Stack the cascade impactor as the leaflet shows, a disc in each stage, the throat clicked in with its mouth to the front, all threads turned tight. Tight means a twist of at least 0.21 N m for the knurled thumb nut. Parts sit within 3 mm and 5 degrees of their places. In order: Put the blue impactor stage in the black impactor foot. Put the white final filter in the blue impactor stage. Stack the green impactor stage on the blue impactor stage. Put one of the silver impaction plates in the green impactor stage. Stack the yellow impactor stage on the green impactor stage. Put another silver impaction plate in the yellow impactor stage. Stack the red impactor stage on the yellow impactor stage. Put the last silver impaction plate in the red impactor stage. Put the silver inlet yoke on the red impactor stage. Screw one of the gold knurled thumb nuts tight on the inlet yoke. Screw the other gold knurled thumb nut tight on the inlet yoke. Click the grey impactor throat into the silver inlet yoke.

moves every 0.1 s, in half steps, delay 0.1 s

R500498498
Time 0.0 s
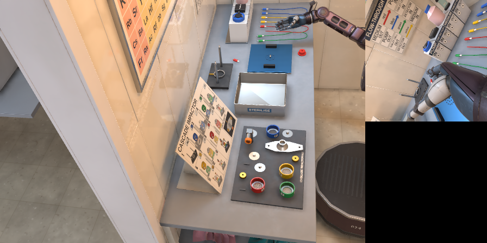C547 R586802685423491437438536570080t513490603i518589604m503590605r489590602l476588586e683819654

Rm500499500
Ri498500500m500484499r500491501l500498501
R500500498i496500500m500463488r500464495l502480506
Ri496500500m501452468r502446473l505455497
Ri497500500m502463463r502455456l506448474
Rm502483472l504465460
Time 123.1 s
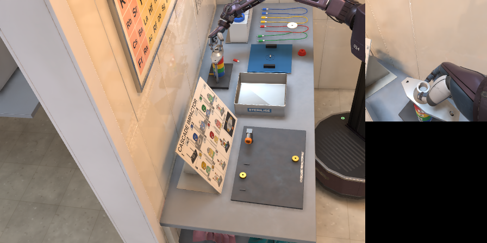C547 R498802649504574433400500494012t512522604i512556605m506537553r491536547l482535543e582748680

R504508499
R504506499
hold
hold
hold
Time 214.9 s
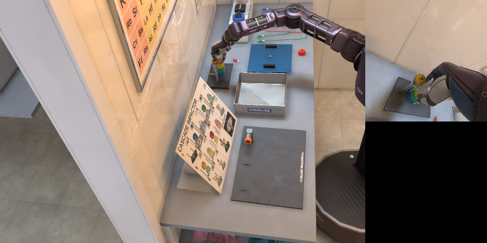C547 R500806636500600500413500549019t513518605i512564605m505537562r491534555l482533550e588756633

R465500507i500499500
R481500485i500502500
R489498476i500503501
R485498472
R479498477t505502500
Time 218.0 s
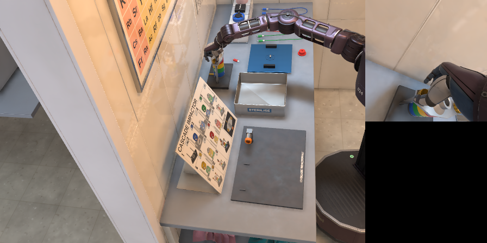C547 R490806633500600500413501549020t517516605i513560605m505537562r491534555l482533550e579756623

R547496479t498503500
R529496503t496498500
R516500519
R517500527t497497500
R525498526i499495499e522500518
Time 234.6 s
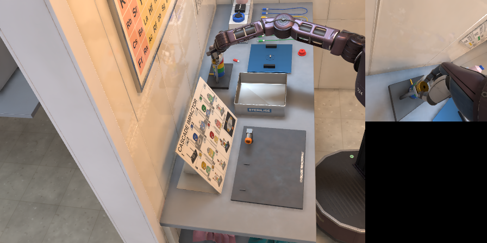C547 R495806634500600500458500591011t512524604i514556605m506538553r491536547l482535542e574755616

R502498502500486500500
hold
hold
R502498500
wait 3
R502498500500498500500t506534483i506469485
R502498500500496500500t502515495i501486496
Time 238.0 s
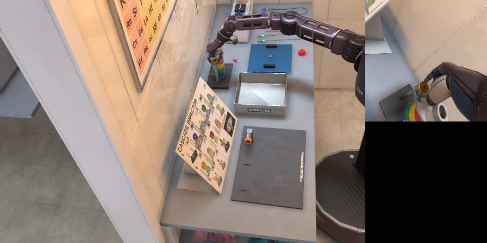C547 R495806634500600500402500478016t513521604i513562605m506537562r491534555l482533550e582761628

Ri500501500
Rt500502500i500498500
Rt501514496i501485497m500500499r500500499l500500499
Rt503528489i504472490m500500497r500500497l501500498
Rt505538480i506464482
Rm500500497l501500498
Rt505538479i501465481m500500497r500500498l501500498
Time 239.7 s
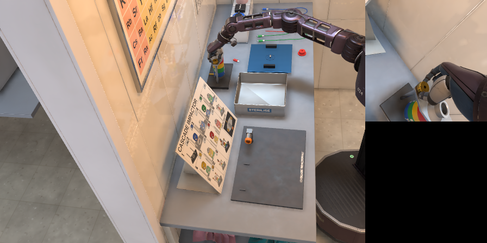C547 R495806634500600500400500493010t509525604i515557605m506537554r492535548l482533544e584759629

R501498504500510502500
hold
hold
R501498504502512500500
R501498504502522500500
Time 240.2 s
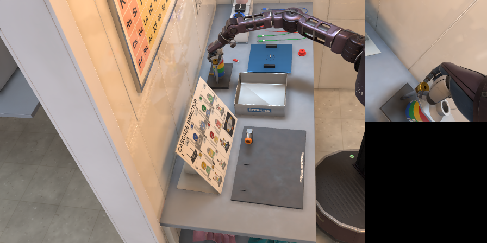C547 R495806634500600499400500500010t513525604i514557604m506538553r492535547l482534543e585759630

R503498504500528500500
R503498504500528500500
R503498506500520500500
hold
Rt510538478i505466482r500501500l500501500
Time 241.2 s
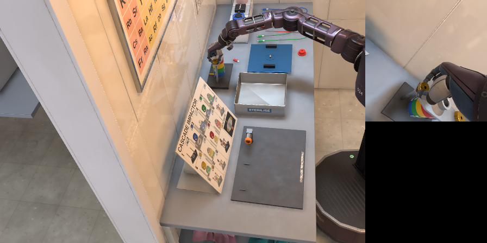C547 R495806633500600499402500520010t514525604i514557604m506538553r492536547l481535543e585757630

hold
hold
R503498506502492500500
R503498506502484500500
R503498507500478500500
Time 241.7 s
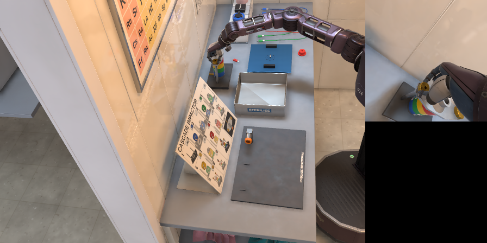C547 R495806633500600500404500527010t514525604i514557604m506538553r492536547l481535543e585757630

R503498506500478500500
hold
Rt505537479
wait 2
R502498500500500500500
hold
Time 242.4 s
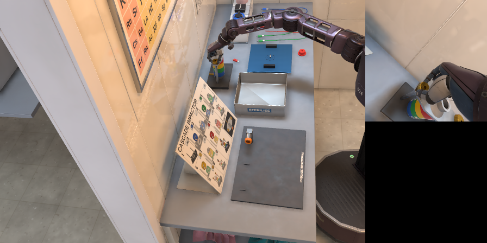C547 R495806634500600500401500514009t517525604i514557604m506538553r492536547l481535543e585758630

Rt503537479
hold
R502498500500500500500
R502498500
hold
hold
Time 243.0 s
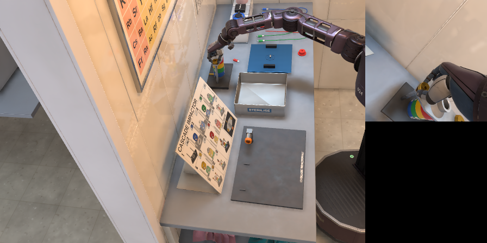C547 R495806633500600499401500513009t516525604i513557604m506538553r492536547l481535543e585758630

R503498504t502527488i504475490
R503498506502500500500t501508498i501492498
R503498506502498500500t500499500i500501500
Rt500497500i501503500
R505498503500498500500t499495499i500505500
R504496501500496500500t497491500i500508501m500499504r500499504l500500502
R502490498t497492500i500507501m500500505l501498504
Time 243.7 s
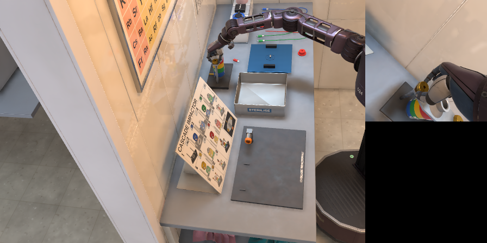C547 R495806634500600500401500512014t517522604i513560605m506538553r492536547l481535543e585758630

R502480498t498495501i500502501m500500505r500497504l500499503
R502470498t499499500i500498500m500500505r500498503l501499504
R502466498t499501500m500499504r500499504l500499503
R502476498m500499503
Rm500500502
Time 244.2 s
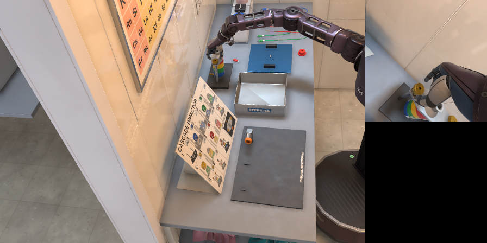C547 R495801635500600500401500510024t513514604i513564605m506537560r492533553l482533548e585757630

Rl500500501
hold
hold
R502488498498506500500
R502480498494512501500
R502478498491520504500
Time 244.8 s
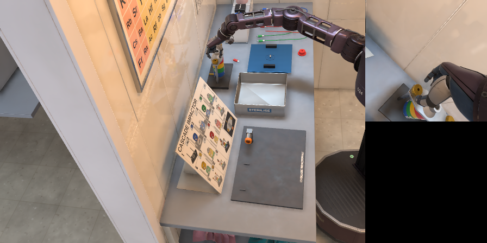C547 R495800634500600499401501511023t513515604i513564605m506537562r492534555l482533550e585756630

R504482497489526504500
R503484495485530505500
R501484494483534505500
R501486494483536505500
R503486493485536507500
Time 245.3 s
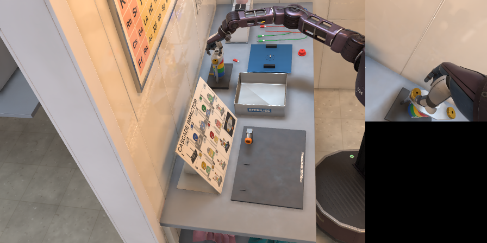C547 R495795633495599488406500534023t513515604i513564605m506537562r492534555l482533550e586755631

R502486491485534509500
R502484491485534509500
R502484489486534511500
R502486491486534511500e509494506
R502486491486536513500
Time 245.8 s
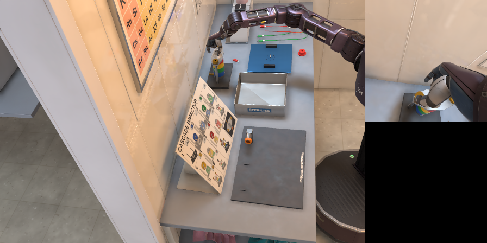C547 R494792632483596478421500561023t513515604i513564605m506537562r492534555l482533550e588755633

R502486491488536512500
R502486491488536512500
R502486491490534514500
R502486491492530514500
R502488491492526512500
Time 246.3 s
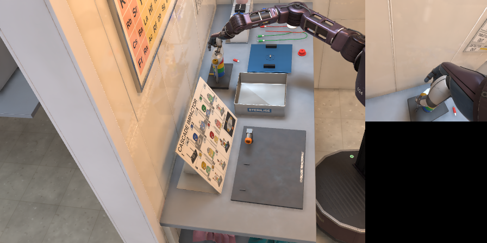C547 R494788630465591476443500582023t513515604i513564605m506537562r492534555l482533550e590754634

R503490493494522509500
R503494493497516507500
R501496496499508504500
hold
R502498498500500500500
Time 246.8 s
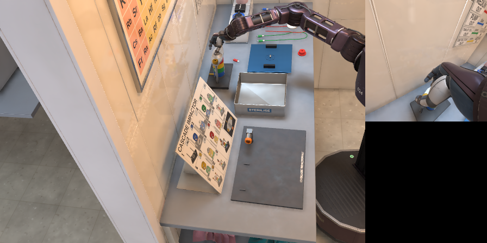C547 R494786629455587479458500591023t513515604i513564605m506537562r492534555l482533550e590754634

hold
hold
B500502500
B501507499
B501515498
B502524498
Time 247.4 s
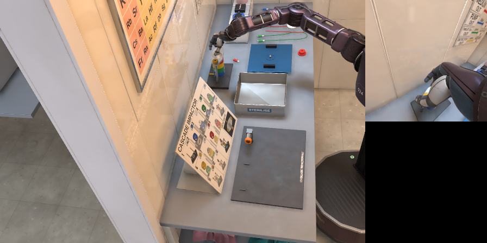C547 R494786628455587479458500591023t513515604i513564605m506537562r492534555l482533550e590754633

B502532497
B503540496
B504547496
B504553496
B505559495
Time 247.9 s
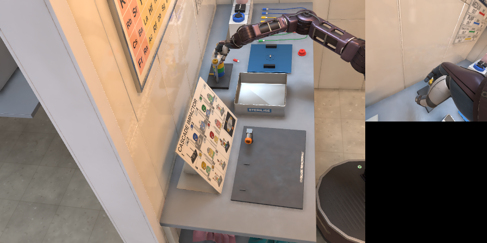C547 R500786610454586479459500591023t513515604i513564605m506537562r492534555l482533550e596754616

B505562494
B505565494
B506569494
B506572493
B506572493
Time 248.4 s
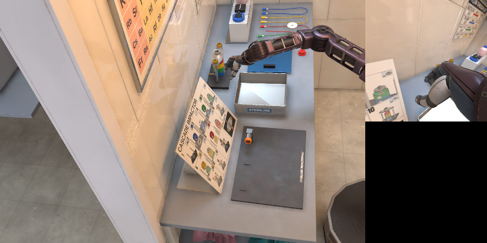C547 R510786580454587480461500592023t513515604i513564605m506537562r492534555l482533550e606754585

B506571493
R502500502 B506570494
B505569494
B505567494
B505562494
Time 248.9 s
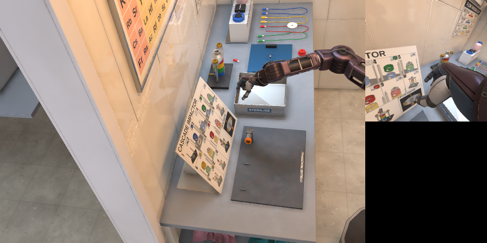C547 R521786547454587482463500593023t513515604i513564605m506537562r492534555l482533550e616754549

B505557495
B504551495
B503544496
B503538497
B503531497
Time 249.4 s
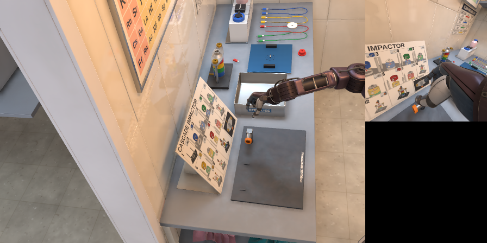C547 R527786524453587483465500594023t513515604i513564605m506537562r492534555l482533550e623754522

B502523498
B501515499
hold
hold
hold
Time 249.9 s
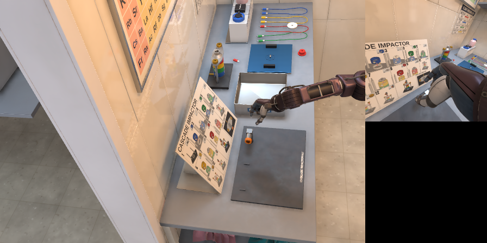C547 R530786514453587483466500594023t513515604i513564605m506537562r492534555l482533550e626754512

hold
hold
hold
hold
hold
R507522507499508504500
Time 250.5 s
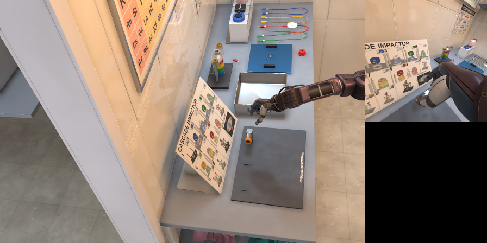C547 R530786514453587483466500594023t513515604i513564605m506537562r492534555l482533550e626754512

R513548516498518509500
R519574527496526513500
R522590530497530515500
R527600534499534514500
R531604535499536516500
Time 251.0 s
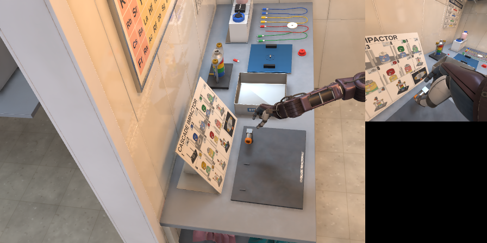C547 R532800520444582489481500598023t513515604i513564605m506537562r492534555l482533550e628759514

R533606536499536516500
R531604535499534516500
R522592530501532516500
R511576524503528514500
R497552515502522510500
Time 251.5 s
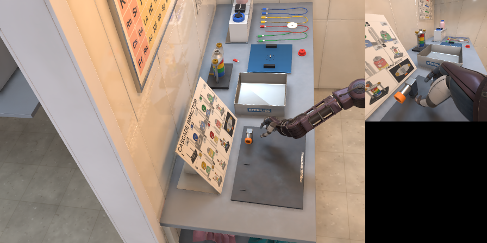C547 R539826529433573507511500599023t513515604i513564605m506537562r492534555l482533550e627767513

R487532508501516508500
R489512504
R496502501
hold
hold
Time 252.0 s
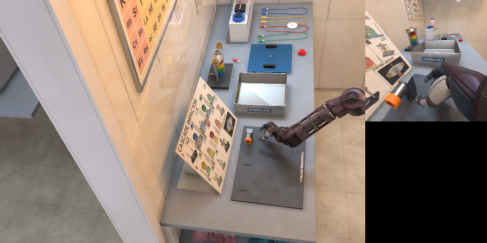C547 R537834532430569516522500597023t513515604i513564605m506537562r492534555l482533550e621771508

R492506501
R482514503
R476518504
R476516502
R476514504
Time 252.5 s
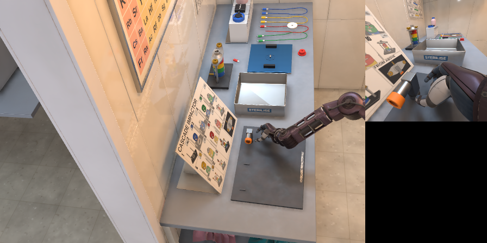C547 R533837533430569516522500597023t513515604i513564605m506537562r492534555l482533550e617773505

R476512504
R474508505
R476506504
hold
R498498498
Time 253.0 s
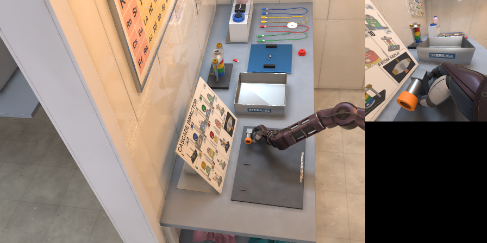C547 R527840535430570516522500597023t513515604i513564605m506537562r492534555l482533550e611778498

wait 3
Rt500504500i500495500
R502498500
Rt500504500i500495500
Rt500504500i500495500
Ri500495500
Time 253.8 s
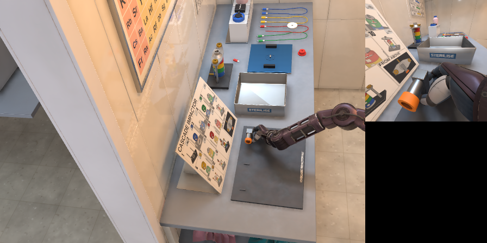C547 R527840535430569516522500597018t513518604i513560605m506537562r492534555l482533550e611778497

Rt500503500i500495500
Rt500501500i500499500
Rt501514496i502485495m500500499r500500499l501500499
Rt503529489i505471487m500500497r500500498l501500498
Rt505539480i508462477
R502484498m500500497r500500497l501500498
R502460498t505539480m500500497l501500498
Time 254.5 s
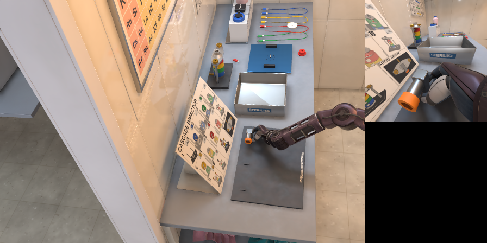C547 R527840535430569516522500597011t513522604i513554605m506537560r492534554l482533548e611778497

R501434494500492500500i508462477r500500498
R497418482500480500500t504538480m500500497r500500498l500500498
R492410469500470500500
R486404456500466500500m500500497r500500498l500500498
R482400448500466500500
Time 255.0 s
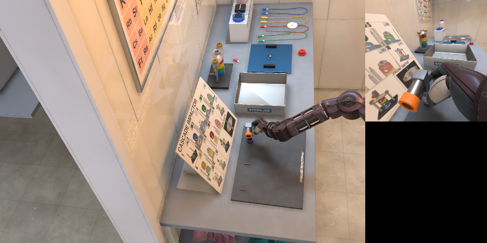C547 R525824531429570508511500599010t512523604i513555605m506537556r492533551l483533545e617770505

R479398445500464502500
R481398444498464502500t508537480m500501498r500501498l500501499
R482400446498464500500
R482404448500466500500e507468503
R483412454500468500500
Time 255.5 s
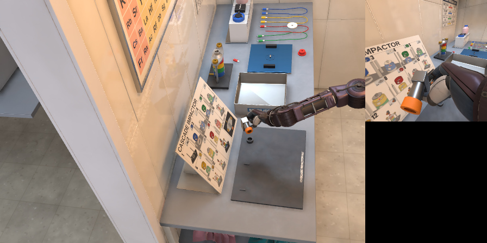C547 R521802519429570488483500599010t510523604i513555605m506538553r492534549l482533544e623762510

R487426462500474500500
R491444473500480500500t509537480r499501499l500501499
R494462481500486502500
hold
hold
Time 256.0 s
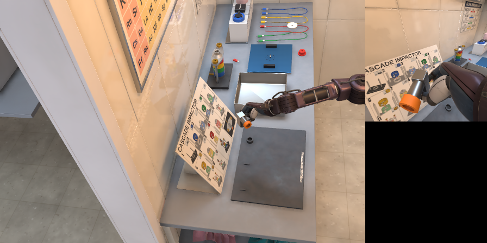C547 R517783509434570472460500592010t513523604i513555605m506538553r491535547l482535543e623757510

hold
hold
B500497500
B499493500
Rt503537480i508462477r500501500 B498488500
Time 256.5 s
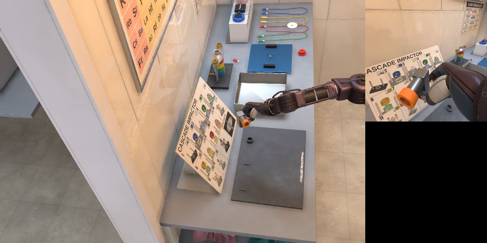C547 R517783509434569471460500591010t516523604i513555605m506538552r491535547l482535543e623757510

B497483500
B497477499
B496472499
B495468499
B494463499
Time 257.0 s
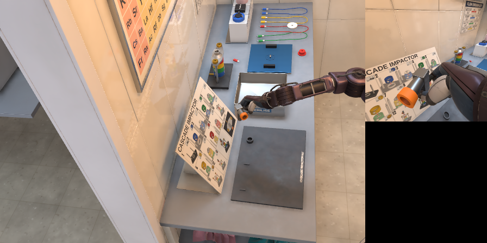C547 R516783517434569471460500592010t516523604i513555605m506538552r491536547l482535543e622757521

Rt502537480 B494459499
B494455499
B493452499
B493449499
B492445499
